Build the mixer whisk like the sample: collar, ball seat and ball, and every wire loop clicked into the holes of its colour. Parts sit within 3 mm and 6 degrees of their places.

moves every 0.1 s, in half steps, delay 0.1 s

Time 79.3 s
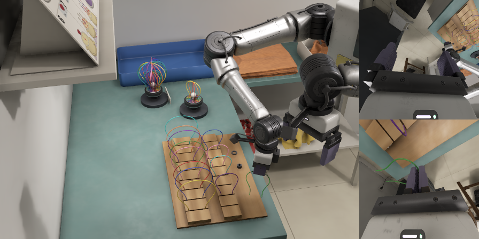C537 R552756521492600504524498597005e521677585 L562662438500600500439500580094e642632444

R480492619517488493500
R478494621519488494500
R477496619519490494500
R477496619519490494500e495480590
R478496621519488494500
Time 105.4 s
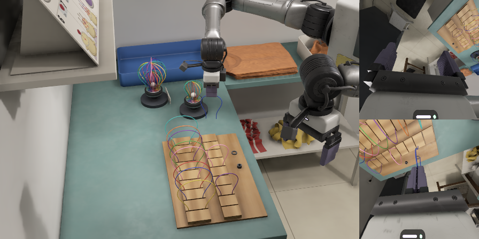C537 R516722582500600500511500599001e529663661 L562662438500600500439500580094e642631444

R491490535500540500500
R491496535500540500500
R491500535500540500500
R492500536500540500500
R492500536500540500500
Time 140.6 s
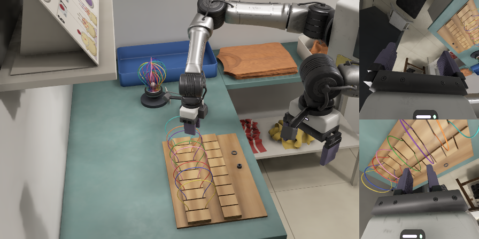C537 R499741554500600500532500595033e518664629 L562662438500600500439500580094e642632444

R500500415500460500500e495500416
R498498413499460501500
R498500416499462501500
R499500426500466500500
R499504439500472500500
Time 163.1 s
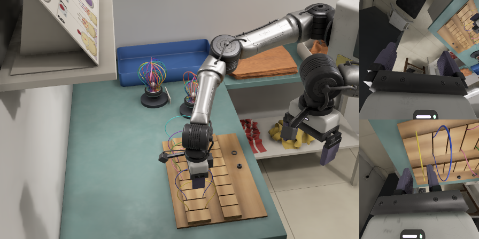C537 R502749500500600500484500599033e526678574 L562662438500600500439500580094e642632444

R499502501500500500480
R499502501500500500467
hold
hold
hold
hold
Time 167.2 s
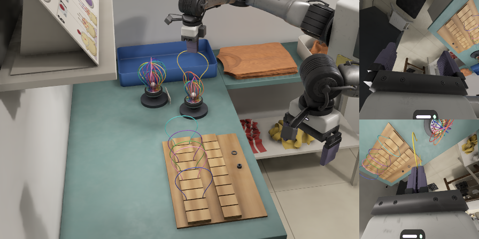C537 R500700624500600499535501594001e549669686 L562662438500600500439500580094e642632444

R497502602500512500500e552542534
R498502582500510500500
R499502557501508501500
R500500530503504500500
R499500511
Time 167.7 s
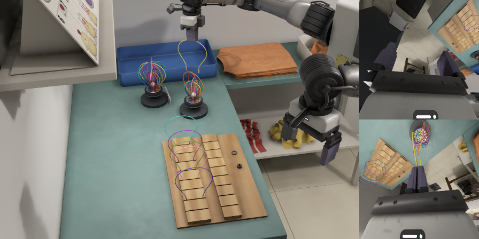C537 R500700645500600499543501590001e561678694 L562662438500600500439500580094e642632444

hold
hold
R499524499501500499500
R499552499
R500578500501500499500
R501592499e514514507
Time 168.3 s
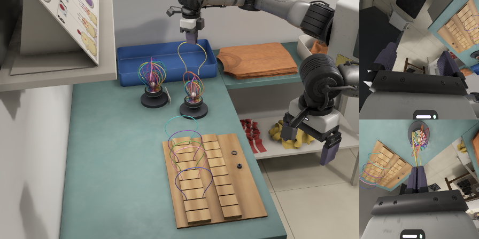C537 R500705646501600501543499590001e562679694 L562662438500600500439500580094e642632444

R500598500
R500596500
R501582501
R500564500
R500544500e499504499
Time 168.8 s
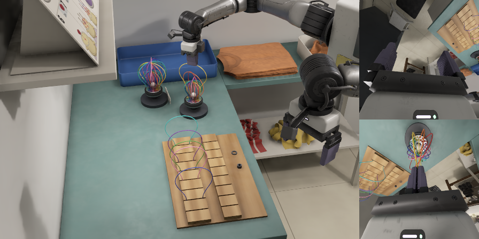C537 R500729646501600501543498590001e564680695 L562662438500600500439500580094e642632444

R500528500
R500520500
R503520500
R503520500
R504518499
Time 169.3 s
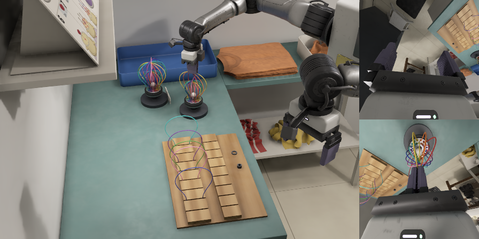C537 R500738646501600501543498590001e564680695 L562662438500600500439500580094e642632444

R504518499
hold
R504508502
R501500501e497490500
R500494500
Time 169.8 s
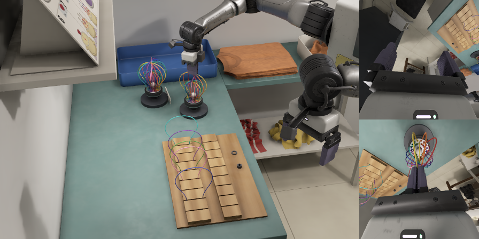C537 R500738646500600501543499590001e564680695 L562662438500600500439500580094e642632444

R499490501
R499490501500500500500
hold
R499496499
hold
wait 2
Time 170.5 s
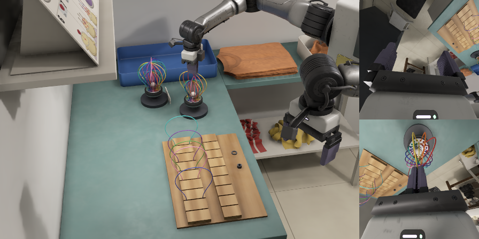C537 R500737646501600501543498590001e563679695 L562662438500600500439500580094e642632444

R500502500
R500506500500500500512
hold
hold
hold
R500500500
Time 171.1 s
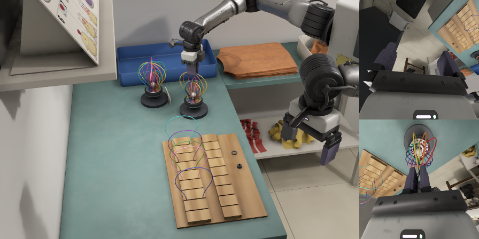C537 R500738646501600501543499590013e563678695 L562662438500600500439500580094e642632444

R500488497
R499476493500498500520
R499480477500496500500
R498494456500492500500
R496502426500488500500
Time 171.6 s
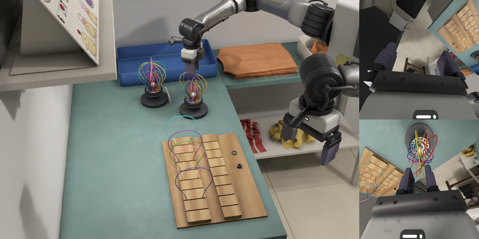C537 R500734644501600501542499591031e562678695 L562662438500600500439500580094e642632444

R493506405500484500500
R494508393500482500500
R493506389499480501500
R494508388497480500500
R493508389499480499500
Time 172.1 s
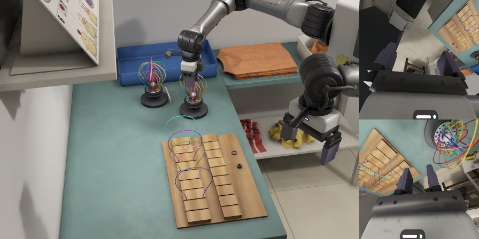C537 R498736620500600502528499596033e546670683 L562662438500600500439500580094e642632444

R493508389500480500500
R494506388499480501500
R494506388499480501500
R493508389499480501500
R493508389500480500500
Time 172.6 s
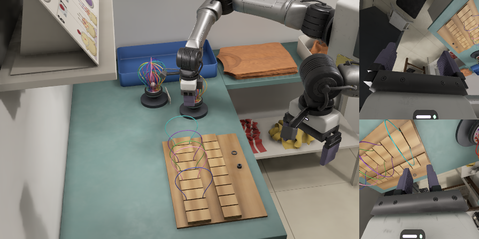C537 R497738591500600501511499599033e529665661 L562662438500600500439500580094e642632444

R494508388499480499500
R494506388497482500500
R494506391499482501500e474494398
R493506402500482500500
R495508416499484501500
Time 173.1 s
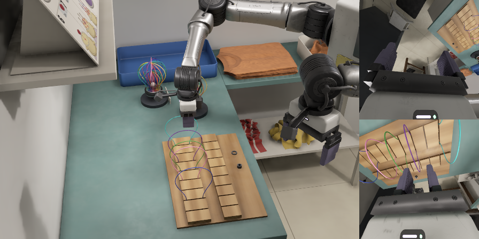C537 R495740562500600500493500600033e518664634 L562662438500600500439500580094e642632444

R498516443499490501500
R499526466500494500500
R498536486
R499540496
R500528500
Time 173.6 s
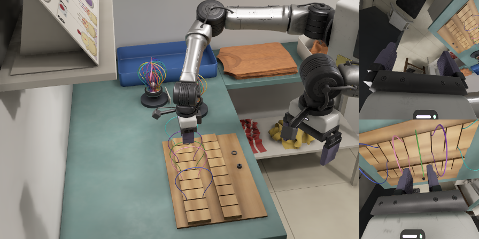C537 R494745548500600500485500599033e516667619 L562662438500600500439500580094e642632444

R500512503
hold
hold
R500498500500500500480
hold
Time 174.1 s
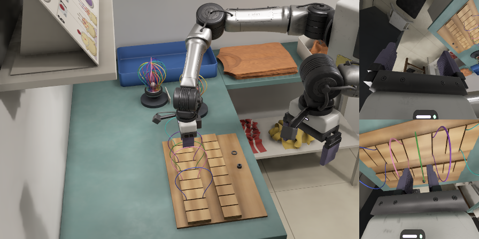C537 R494749548500600500485500599033e516669619 L562662438500600500439500580094e642632444

hold
hold
hold
hold
R499500499500500500487
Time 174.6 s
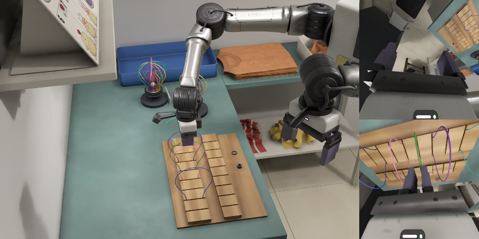C537 R494749548500600500485500599013e516669619 L562662438500600500439500580094e642632444

hold
hold
hold
R501496501
R501476501
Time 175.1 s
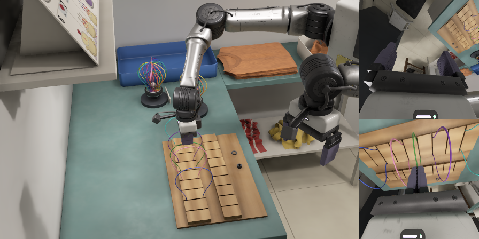C537 R494749548500600500485500599001e516669619 L562662438500600500439500580094e642632444

R500450500
R499420499
R499400499e505450517
R501392504e506446519
R501392513e508448525
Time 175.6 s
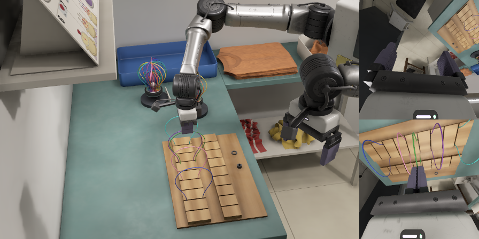C537 R494734548500600500485500599001e517662622 L562662438500600500440500580094e642632444

R501396526500502500500
R502400538
R502412557500504500500
R506426573501504499500
R506444588501506499500
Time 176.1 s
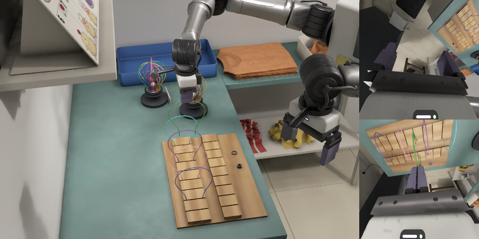C537 R495707556500600500486500599001e520651633 L562662438500600500439500580094e642632444

R505460599500506500500
R506478607500506500500e535510597
R506490609500506500500e538518592
R506498609501508499500e543526590
R506502609501508499500
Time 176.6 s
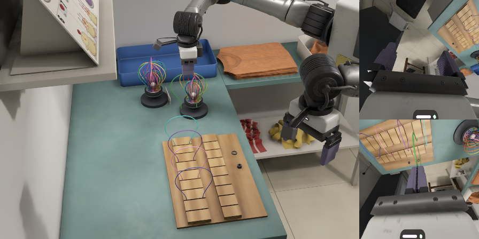C537 R496697581499600500491500600001e528652657 L562662438500600500439500580094e642632444

R506502609500506500500
R507502611500506500500
R507504611501506499500
R508504608501506499500
R506502607500508500500
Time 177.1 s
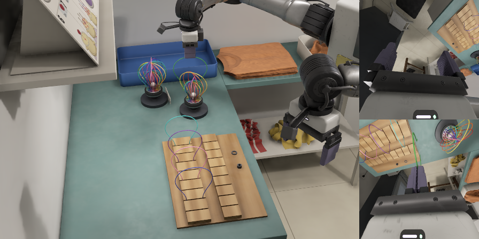C537 R498698610500600500497500600001e542663678 L562662438500600500439500580094e642632444

R506502609500508500500
R506502609501506499500
R505502602501506499500
R505502581e541538525
R504502558501504501500
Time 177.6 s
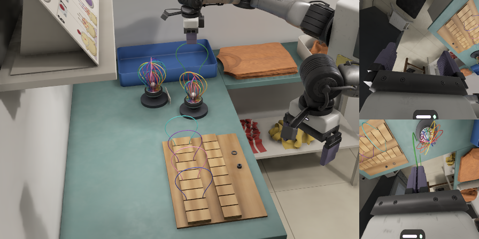C537 R500698638500600499504501600001e557675692 L562662438500600500439500580094e642632444

R501500528
R499500508
hold
R500500500
R500504500
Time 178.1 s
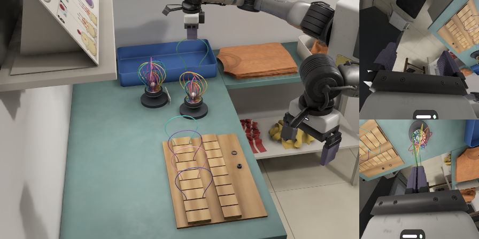C537 R500699646500600500505500600001e561679694 L562662438500600500439500580094e642632444

R499526501
R499552501
R500578503
R501592501e518516508
R500600500e511516504
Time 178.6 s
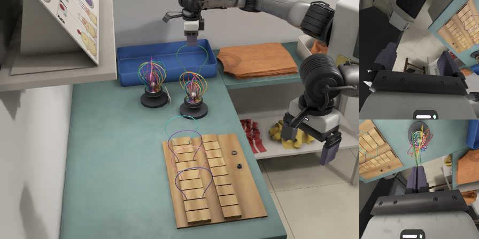C537 R500708646500600500505500600001e563680695 L562662438500600500439500580094e642632444

R500598500e507510502
R500584500e504502502
R501566501e504504502
R500546500
R500530500
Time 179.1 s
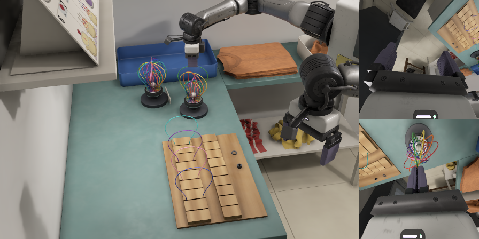C537 R500731646500600500505500600001e565682696 L562662438500600500439500580094e642632444

R501522499
R501520499
R503520497e493486498
R503518497
R504520499
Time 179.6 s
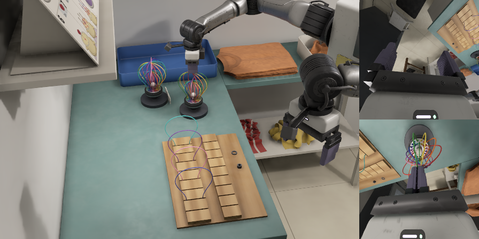C537 R500737646499600500505500600001e565681696 L562662438500600500439500580094e642632444

R504516499
R503510500
R501502501
R501496501
R501492501
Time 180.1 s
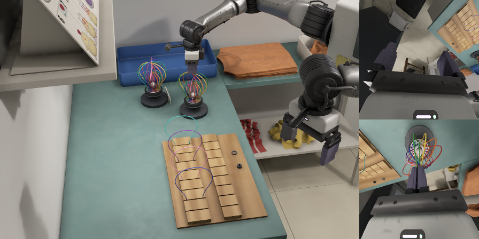C537 R500737646499600500505500600001e564680696 L562662438500600500439500580094e642632444

R500490500
hold
hold
hold
R499502501
R499506501500500500512
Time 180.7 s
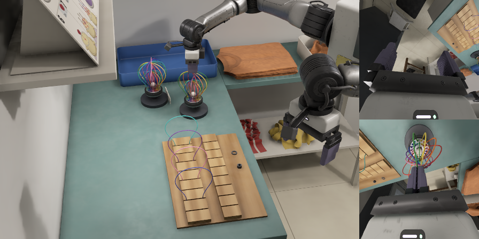C537 R500736646500600500505500600001e564680696 L562662438500600500439500580094e642632444

hold
R500500500
hold
R501500499
R500488494
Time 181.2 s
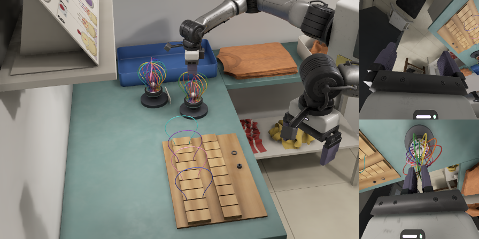C537 R500737646499600500505500600013e564680696 L562662438500600500439500580094e642632444

R497476487500498500520
R493478468500496500500
R490488450500496500500
R486494424500494500500
R483496405500490500500
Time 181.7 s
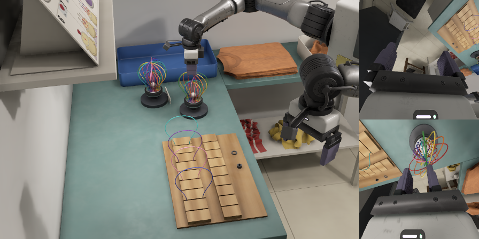C537 R499733640499600500503500600033e560678693 L562662438500600500439500580094e642632444

R481498394500490500500
R480498392499490499500
R481498394499490499500
R481498394500490500500
R482500393500490500500
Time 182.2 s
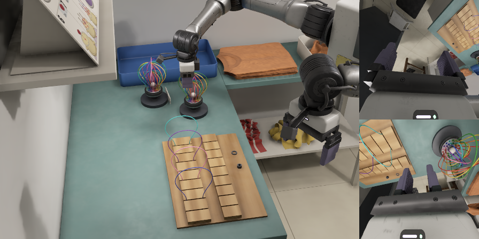C537 R494733614500600500495500600033e541668678 L562662438500600500439500580094e642632444

R481502397500490500500e441472416
R484512410500490500500e452478422
R486526424499492501500e460490428
R490546447e471506443
R494558463500496500500
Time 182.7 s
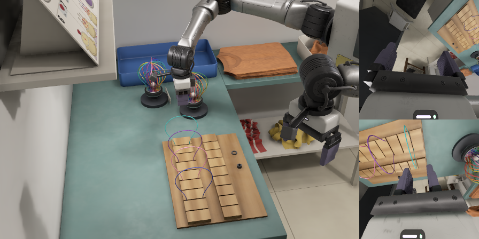C537 R490735589500600500486500599033e527663657 L562662438500600500439500580094e642632444

R497560481
R498550491
R500528500
R500510500499500501500
hold
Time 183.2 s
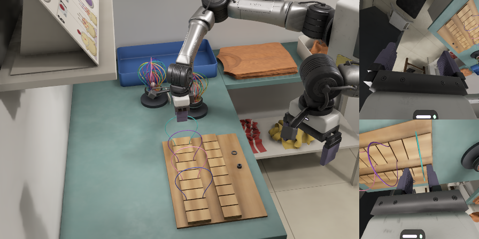C537 R489748583500600501484500599033e523667648 L562662438500600500439500580094e642632444

hold
R501498499500500500480
R501498499500500500467
hold
hold
hold
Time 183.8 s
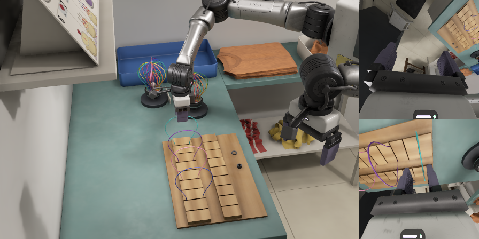C537 R489748583500600500485500599033e523667649 L562662438500600500439500580094e642632444

hold
hold
hold
hold
R500496500
